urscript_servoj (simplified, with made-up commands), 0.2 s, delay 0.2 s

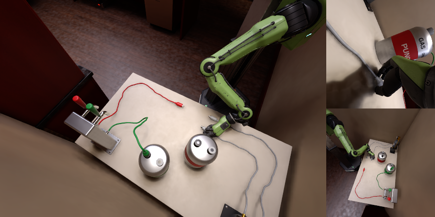R joints -32 55 110 -98 79, 214 -546 17, -45 -33 -83, 41 -90 14, 26, tips 14 26 125, 24 67 126, 6 68 125, -10 40 66. Torso joints 682. Base. Camera 326 -886 856, -39 20 -90, 50 87 -3
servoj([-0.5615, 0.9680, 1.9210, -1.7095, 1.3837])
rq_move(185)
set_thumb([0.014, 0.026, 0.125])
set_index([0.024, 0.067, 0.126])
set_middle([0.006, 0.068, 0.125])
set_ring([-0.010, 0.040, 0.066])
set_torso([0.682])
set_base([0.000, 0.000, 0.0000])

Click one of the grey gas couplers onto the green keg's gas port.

servoj([-0.5629, 0.9676, 1.9205, -1.7083, 1.3847])
rq_move(241)
set_thumb([0.015, 0.033, 0.125])
set_index([0.024, 0.057, 0.125])
set_middle([0.006, 0.061, 0.125])
set_base([0.000, 0.000, -0.0002])
